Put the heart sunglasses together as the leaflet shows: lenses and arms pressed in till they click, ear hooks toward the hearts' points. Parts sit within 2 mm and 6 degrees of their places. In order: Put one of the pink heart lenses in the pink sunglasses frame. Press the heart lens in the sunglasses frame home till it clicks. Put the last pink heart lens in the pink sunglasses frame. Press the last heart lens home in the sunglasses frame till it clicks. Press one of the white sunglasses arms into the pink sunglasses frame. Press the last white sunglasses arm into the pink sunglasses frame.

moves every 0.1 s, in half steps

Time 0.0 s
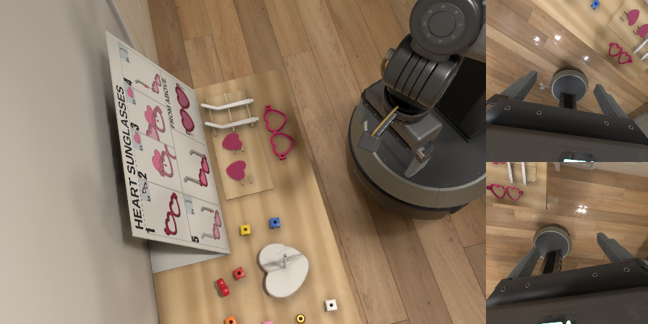C566 R501674445500600500445500583110e508601506 L545682333500600500445500584110e602607313

hold
B504500503
B515500511
B529501522
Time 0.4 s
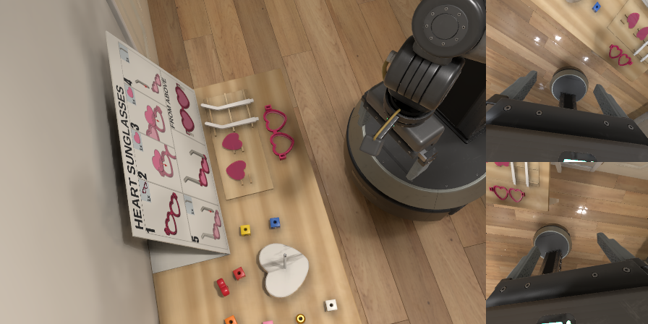C566 R499674441500600500443500582110e505601503 L545681330500600499443500582110e602607311

B542501533
R492504488 L494508489 B553502540
B559502544
B560502546
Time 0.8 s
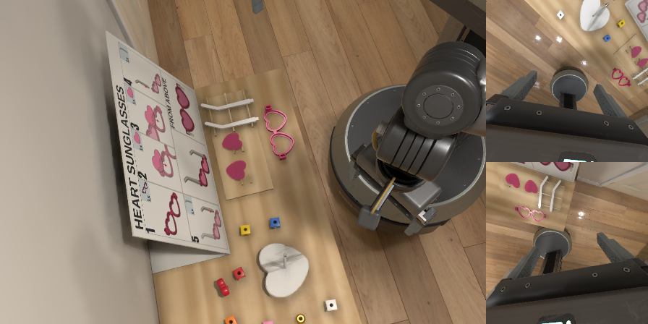C566 R483675414500600500435500576110e482601475 L540682308500600500435500576110e600607296

B559502545
B553502541
B544502534
B531501523
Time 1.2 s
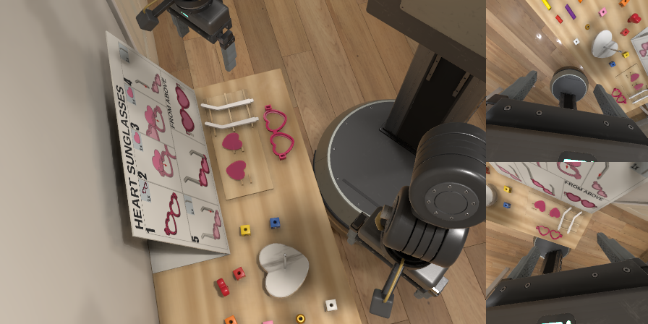C566 R469675381500600500426500567110e461601442 L539682283500600500426500567110e600607279

B516500511
R505496513 L503492511
hold
hold
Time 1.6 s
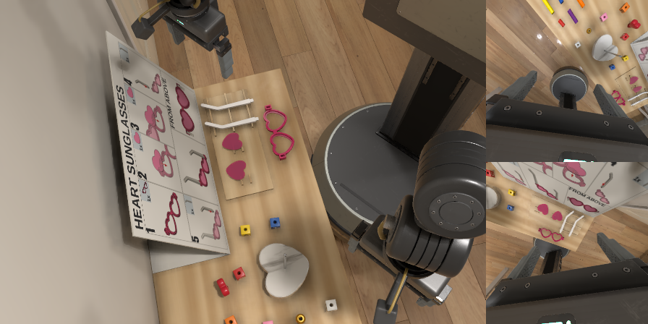C566 R467674377500600500425500566110e457601437 L539681280500600500425500566110e599607276

hold
hold
hold
hold
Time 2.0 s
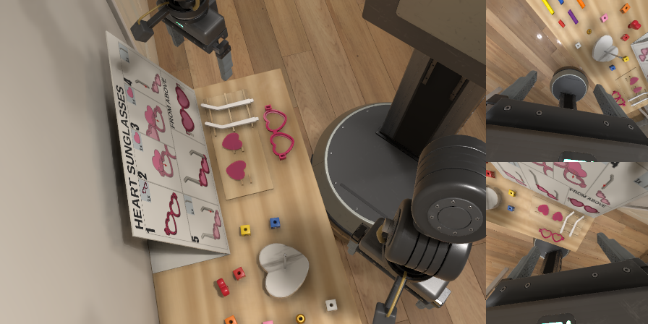C566 R467675376500600500425500566110e457601437 L539682279500600500425500566110e599607276

R501498501500500500460
R505494486500498500460e509486490
R510494463497498500460e515478475
R518502430493494502500e509490449
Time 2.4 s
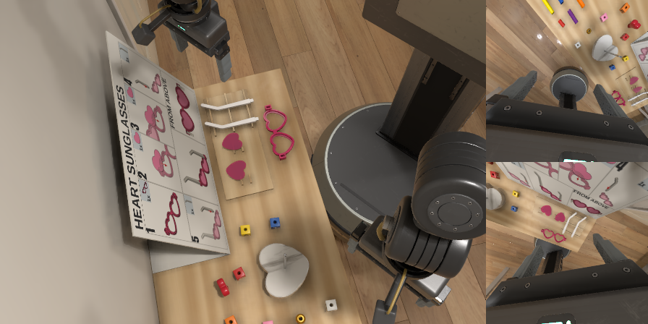C566 R468674372500600499424501565089e459599434 L539682280500600500425500566110e599607276

R529522407490492502466e503506426
R530558411489490500500e493528428
R527590430487490502500
R520614464487492502500
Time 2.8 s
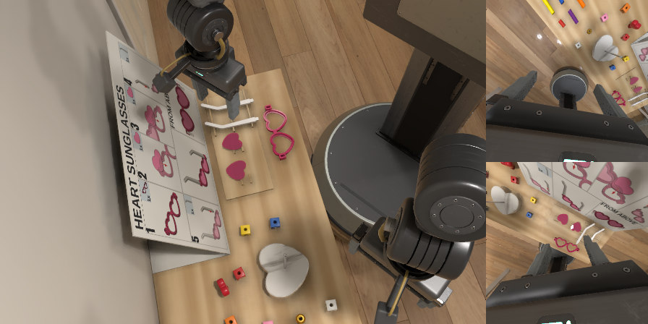C566 R474687355499600492420504560062e458604420 L539682280500600500425500566110e599607276

R515624495487492502500
R508626521489494500500e462580509
R506624535490494499500e465580520
R502620545492496500500
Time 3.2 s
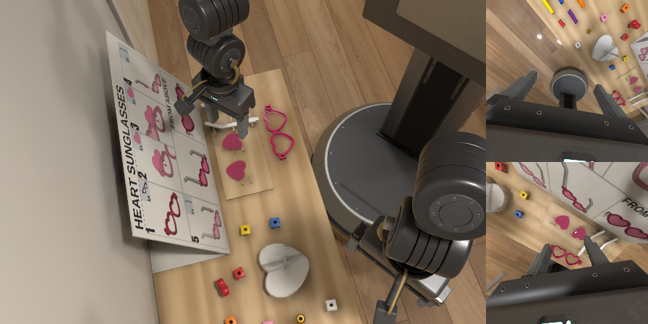C566 R476712359499599485417508556062e451619420 L539682280500600500425500566110e599607276

R499616551493498502500
R498600550494500500500
R499582543494500500500
R498558528
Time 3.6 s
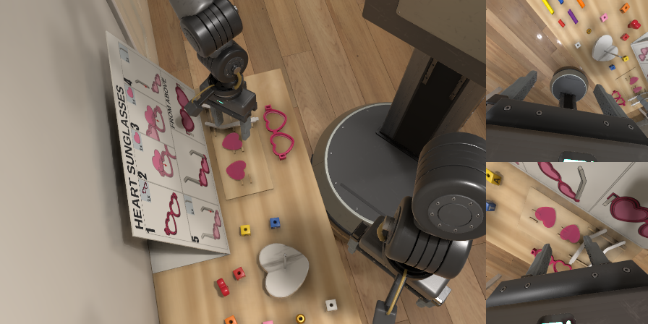C566 R475731369499598481417509555062e446635426 L539682280500600500425500566110e599607276

R499538516
R499518507
R500506503e501498499
hold
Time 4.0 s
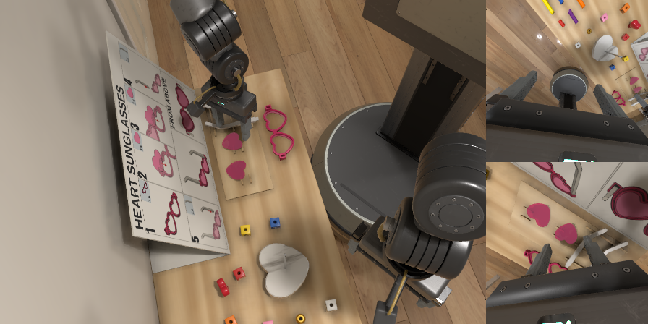C566 R475735370498598481417509555062e445639428 L539682280500600500425500566110e599607276

hold
hold
R498500496500490500495
R494502492500480497500
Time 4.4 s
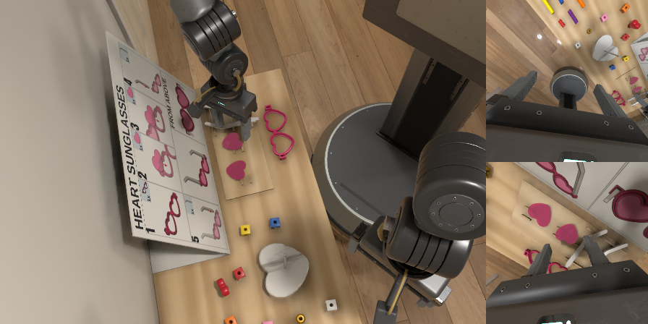C566 R475735369499598481415509551062e445638428 L539682280500600500425500566110e599608276

R492506488498468496500
R495514487497462497505
R497522489499470499515
R497526489499484499500
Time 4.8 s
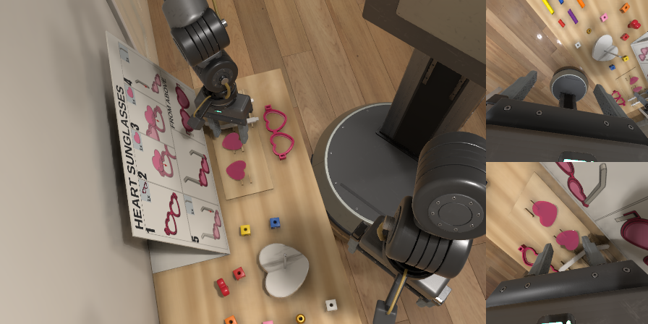C566 R474738367506598481406512532063e445641429 L539682280500600500425500566110e599608276

R500528489
R501526493499498501486
R501520496
R501512499
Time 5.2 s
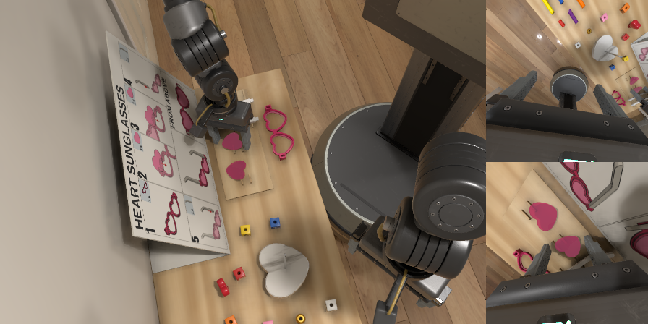C566 R474742366506598480405512530065e445645427 L539682280500600500425500566110e599608276

hold
hold
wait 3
R500500500500500500488
hold
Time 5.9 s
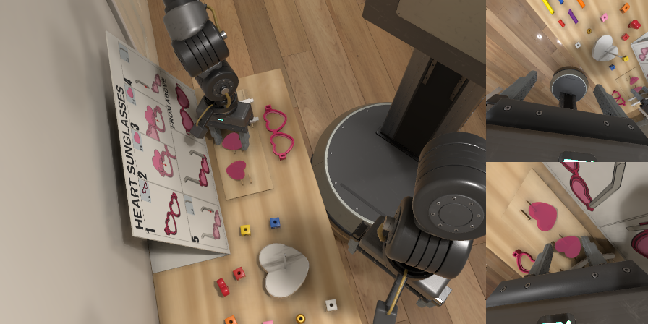C566 R474743365506598480405512530056e445645427 L539682280500600500425500566110e599608276

hold
hold
hold
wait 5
R500494500501488501500
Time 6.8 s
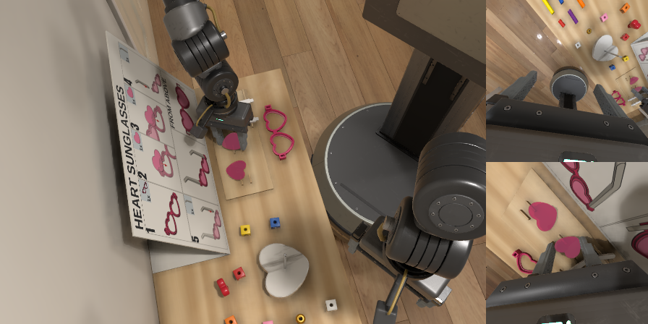C566 R474743366506598480405512530047e445645427 L539682280500600500425500566110e599608276

R501488499500474506500e501482493
R507480495500452511500e505474480
R513474495501432514500e506470476
R518472495502418515500e506470476
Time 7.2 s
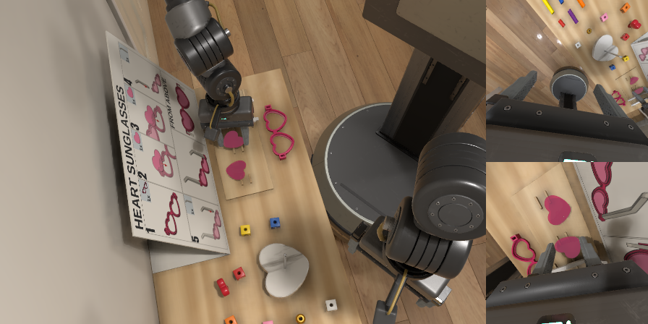C566 R475739365505598483400504493047e446641424 L539682280500600500425500566110e599608276

R521472495502414515500e509470470
R524478498503412514500e511472464
R525478496503412514500
R530482497502410513500
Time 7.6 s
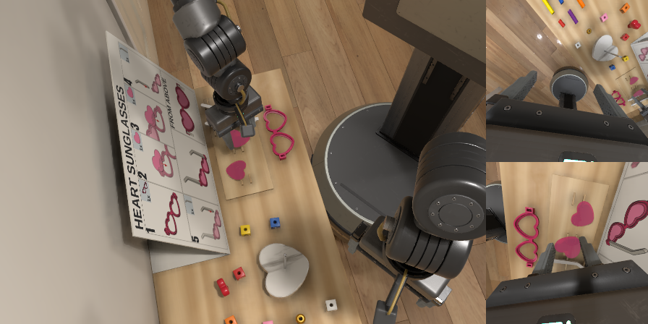C566 R480734364504599487423495436047e447635418 L539682280500600500425500566110e599607276

R531484499502410513500
R531488502503410511500
R534492501505412510500e515480460
R535496503503410508500e517482461
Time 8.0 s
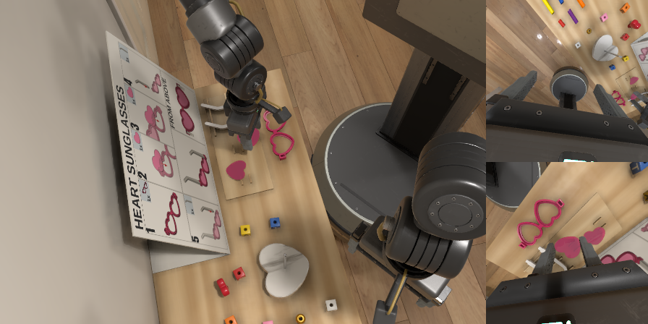C566 R487732364503600492476493403047e450632411 L539682280500600500425500566110e599607276

R537500504503412508500e515490460
R537504507505412507500e515496460
R539508508505410507500e515498457
R537514510504410504500e517504458
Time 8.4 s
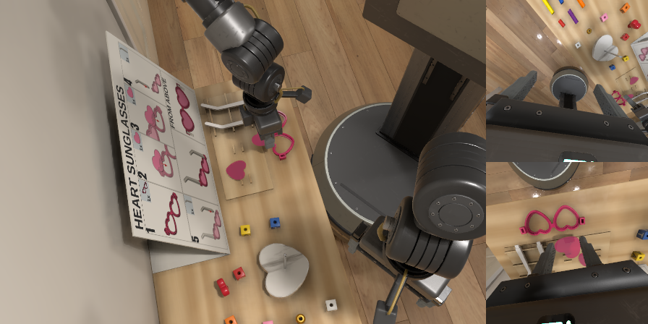C566 R494733366502600496538496408047e453630402 L539682280500600500425500566110e599607276

R539518508504410504500
R537528510503414503500
R534534510503420503500
R524534509503440500500
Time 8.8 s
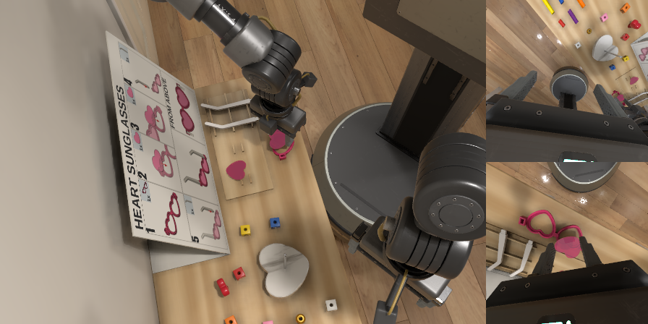C566 R501738367501600499579499439047e456634394 L539682280500600500425500566110e599607276

R514528505500460500500
R507522504500480500500
R503516503
R501510501
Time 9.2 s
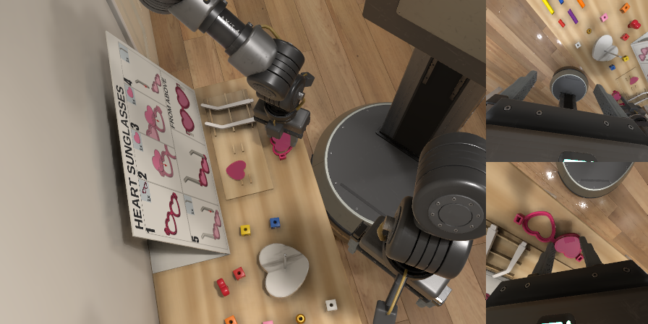C566 R503743368501600500589499455047e457639391 L539682280500600500425500566110e599607276

R501506499500500500500
R500504500
R500502500
hold
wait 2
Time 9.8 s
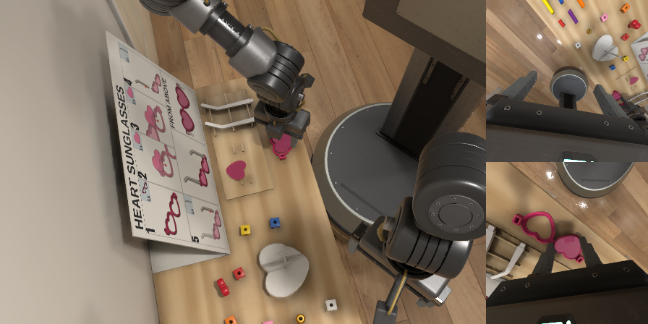C566 R503744368501600500589499455047e457640391 L539682280500600500425500566110e599607276

R500500497
R497500497
R499500499
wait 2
R500500500500500500507
